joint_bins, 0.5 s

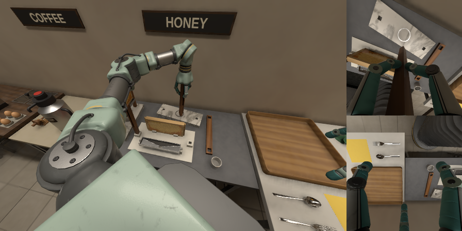R joints 114 43 -92 106 -111 122 113, 451 -205 398, 0 0 -100, 0 100 0, 142, tips 0 -82 147, 71 41 147, -71 41 147. L joints 87 52 -81 80 -133 119 -20, 552 383 250, -1 0 -100, 99 -13 -1, 12, tips 0 10 143, 15 -6 145, -14 -6 144. Torso joints 421. Base. Head 41 47. Camera 87 53 676, 51 45 -73, 66 -75 0

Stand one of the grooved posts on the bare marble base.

128 128 128 128 128 128 128 255 128 128 128 128 128 128 128 128 128 130 146 125 76 128 123 125 0 128 129 128 128 127 129 129 127 128 128 128 128 128 128 128
